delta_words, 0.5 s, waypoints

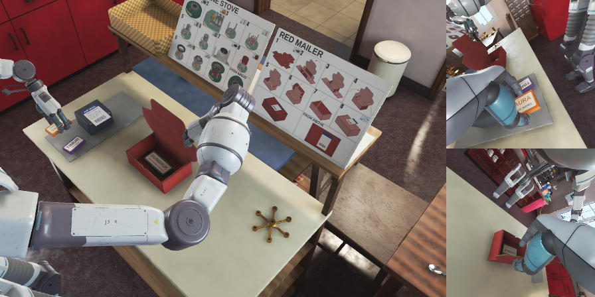R -94 1064 942, -19 91 37, -91 -2 -42, 21, tips 21 29 153, 22 87 155, 9 55 93. L -708 1225 1177, 1 100 -1, -82 2 57, 50, tips 21 -21 153, 30 -91 155, 6 -92 154. Base. Camera 1302, 0 76 65, 100 0 0

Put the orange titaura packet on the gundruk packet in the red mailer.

R right 0 tipaway 0t500500500i500500500m500500500 L right 97 up 70 near 22 cw 2 close 15t501489498i500508499m500503499 B500500500
